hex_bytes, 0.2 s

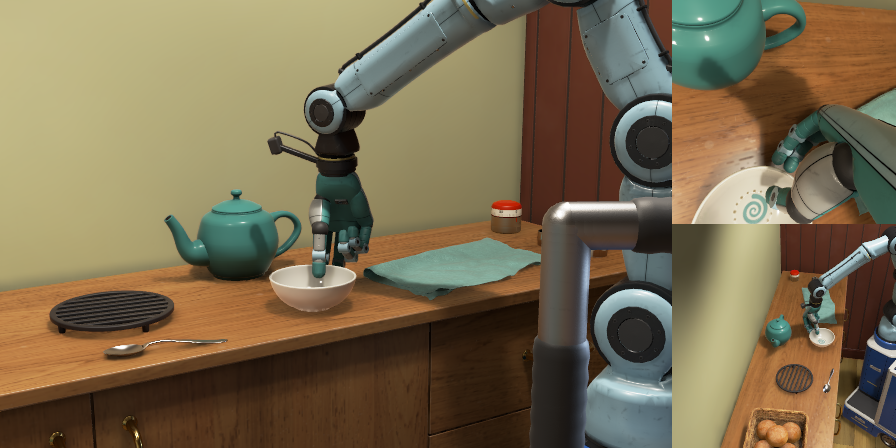R -24 396 1428, -14 84 -53, 22 55 81, 26, tips 18 34 148, 28 77 149, 7 78 149, -12 48 79, -26 47 71. Camera 433, 0 22 98, 100 1 0

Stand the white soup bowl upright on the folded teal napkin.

800800800800800800C43800800800800800800800800800800800800800800800
